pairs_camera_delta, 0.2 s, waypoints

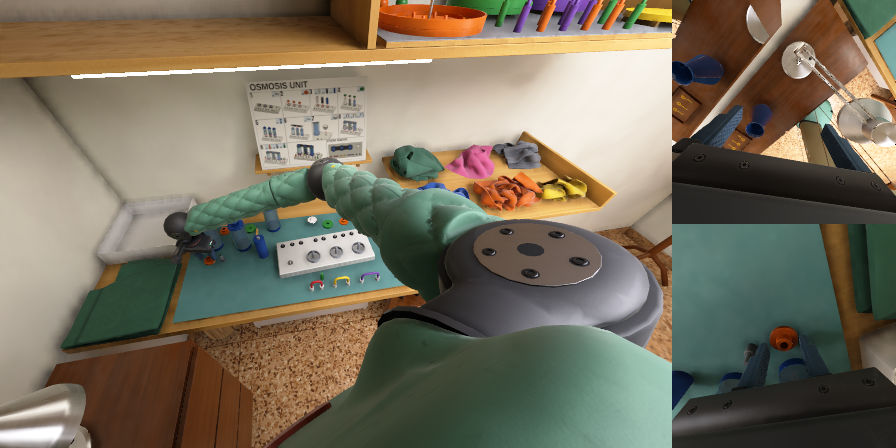R -494 126 969, 0 58 82, -100 -3 2, 42. L -639 301 151, 0 69 73, 73 -49 47, 110. Base. Head -43 46. Camera 835, 1 -69 -73

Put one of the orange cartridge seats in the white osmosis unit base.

R: position x=+1 y=+2 z=+3 rotation rx=+0.0 ry=-0.1 rz=+0.0 | L: position x=+1 y=+0 z=+0 | base forward=+0 left=+0 turn_left=+0.0 | head pan=+0.1 tilt=+0.0
